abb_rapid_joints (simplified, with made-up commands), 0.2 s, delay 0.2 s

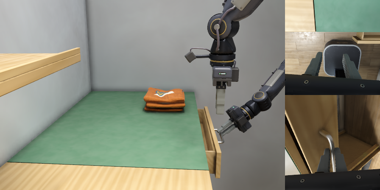R joints 99 91 38 111 -50 -17 23, 375 -293 704, 78 27 -57, -59 -1 -81, 10. L joints -21 40 -12 107 -19 39 23, 439 126 942, 0 0 -100, -7 -100 0, 44. Torso joints 585. Base. Camera 545 964 1192, 13 -96 -25, -99 -13 -2
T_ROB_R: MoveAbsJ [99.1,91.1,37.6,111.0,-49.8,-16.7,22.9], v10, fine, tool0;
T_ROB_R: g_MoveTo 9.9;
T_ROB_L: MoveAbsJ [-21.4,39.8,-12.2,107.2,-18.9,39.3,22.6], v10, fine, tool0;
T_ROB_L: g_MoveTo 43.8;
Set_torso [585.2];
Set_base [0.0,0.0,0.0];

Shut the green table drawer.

T_ROB_R: MoveAbsJ [97.2,95.3,41.4,106.8,-52.0,-15.8,23.4], v150, fine, tool0;
T_ROB_R: g_MoveTo 4.8;
T_ROB_L: MoveAbsJ [-21.4,39.9,-12.2,107.2,-18.8,39.3,22.6], v10, fine, tool0;
Set_base [-0.1,0.1,0.0];
